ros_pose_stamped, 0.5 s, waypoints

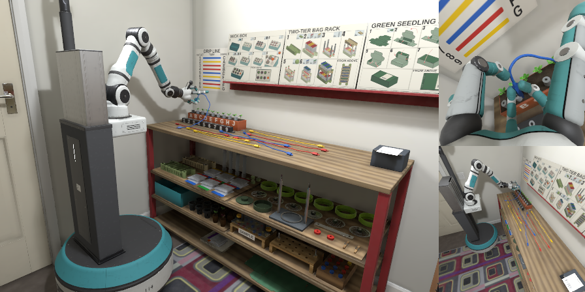R 759 150 974, 97 -12 -20, -20 -3 -98, 22, tips 0 -19 132, 111 -36 131, 11 15 133, -12 15 132, -113 -37 129. Base. Camera -622 -1312 1173, 71 65 -27, 68 -74 2
pose: {position: {x: 0.7586, y: 0.1497, z: 0.9745}, orientation: {x: -0.528, y: 0.566, z: -0.484, w: 0.408}}
gripper: {position: 0.0223}
thumb: {thumb_x: 0.0000, thumb_y: -0.0189, thumb_z: 0.1324}
index: {index_x: 0.1115, index_y: -0.0359, index_z: 0.1305}
middle: {middle_x: 0.0113, middle_y: 0.0155, middle_z: 0.1325}
ring: {ring_x: -0.0119, ring_y: 0.0153, ring_z: 0.1325}
little: {little_x: -0.1127, little_y: -0.0366, little_z: 0.1291}
base: {forward: 0.0000, left: 0.0000, turn_left: 0.000}

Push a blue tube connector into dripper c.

pose: {position: {x: 0.8093, y: 0.1421, z: 0.9371}, orientation: {x: -0.534, y: 0.538, z: -0.504, w: 0.413}}
gripper: {position: 0.0184}
thumb: {thumb_x: 0.0000, thumb_y: -0.0184, thumb_z: 0.1327}
index: {index_x: 0.1140, index_y: -0.0370, index_z: 0.1278}
middle: {middle_x: -0.0147, middle_y: 0.0065, middle_z: 0.1096}
ring: {ring_x: 0.0151, ring_y: 0.0172, ring_z: 0.1204}
little: {little_x: -0.1131, little_y: -0.0364, little_z: 0.1287}
base: {forward: 0.0000, left: -0.0001, turn_left: 0.000}
